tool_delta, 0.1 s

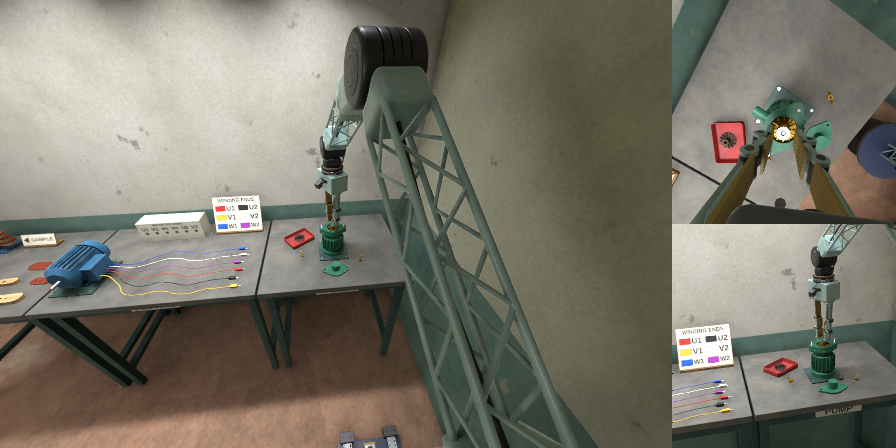R -15 600 874, 0 100 1, 52 1 -85, 37. Camera 803, 0 58 81, 100 0 0

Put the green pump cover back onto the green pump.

R488527489508504480505
